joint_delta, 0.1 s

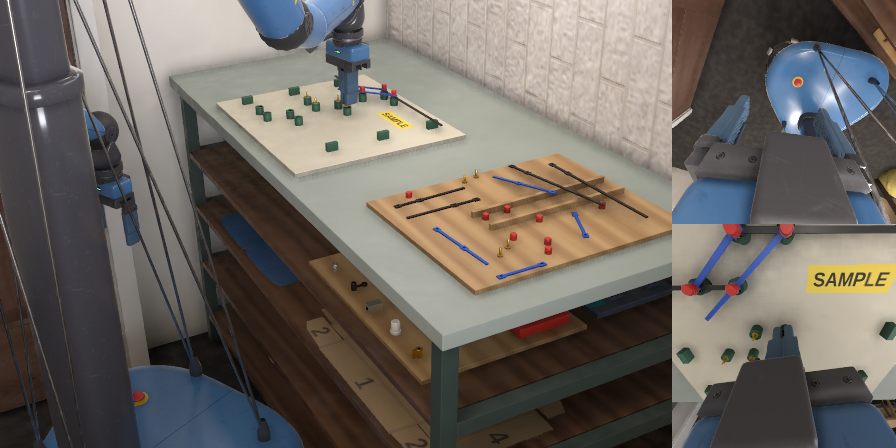R joints -18 36 55 0 -92 34, 616 -41 826, 0 0 -100, -27 -96 0, 3. L joints 0 -37 99 0 -61 0, 151 216 628, 0 0 -100, 0 -100 0, 94. Torso joints 683. Base. Camera -876 -1206 1508, 69 56 -46, 62 -79 -4

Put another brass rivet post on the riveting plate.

R500501493500507500502 B500500500
